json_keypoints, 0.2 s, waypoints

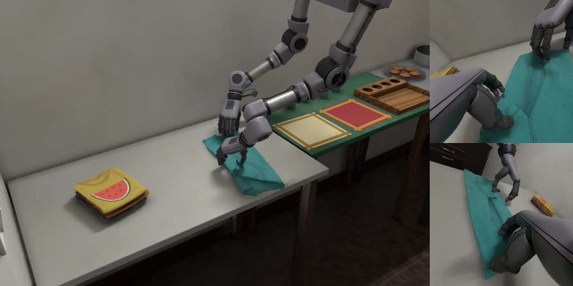R 386 -116 838, -3 5 -100, 65 76 2, 55, tips 15 12 125, 24 82 125, 5 82 125, -14 82 122, -35 82 110. L 466 87 841, -10 -18 -98, -75 66 -5, 54, tips 15 -12 124, 24 -81 126, 5 -82 125, -14 -82 122, -35 -82 109. Base. Camera 926 1294 1703, -26 -81 -52, -95 32 -2
{"right": {"points": [389.2, -121.2, 957.4, 361.5, -144.1, 837.0, 410.4, -87.4, 838.3], "thumb": [15.1, 12.1, 124.5], "index": [23.7, 82.1, 125.4], "middle": [5.0, 81.7, 125.1], "ring": [-13.9, 82.3, 121.6], "little": [-35.5, 82.4, 109.5]}, "left": {"points": [477.5, 109.5, 958.2, 437.9, 111.8, 839.0, 493.9, 62.9, 842.7], "thumb": [15.3, -12.2, 124.3], "index": [23.6, -81.5, 125.5], "middle": [5.0, -81.7, 125.3], "ring": [-13.9, -82.5, 122.1], "little": [-35.4, -82.1, 109.3]}, "base": [0.0, 0.0, 0.000]}

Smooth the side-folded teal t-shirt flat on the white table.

{"right": {"points": [389.6, -121.4, 937.6, 361.7, -144.2, 817.2, 410.4, -87.4, 818.4], "thumb": [15.2, 11.2, 124.4], "index": [23.6, 81.8, 124.6], "middle": [5.0, 82.1, 125.0], "ring": [-14.4, 82.0, 121.6], "little": [-35.4, 82.2, 110.2]}, "left": {"points": [477.9, 109.7, 938.0, 438.1, 112.0, 818.8, 494.3, 63.0, 822.5], "thumb": [15.3, -11.6, 124.3], "index": [23.7, -81.3, 125.7], "ring": [-13.9, -82.0, 122.1], "little": [-35.2, -82.0, 109.3]}, "base": [-0.3, 0.0, -0.001]}
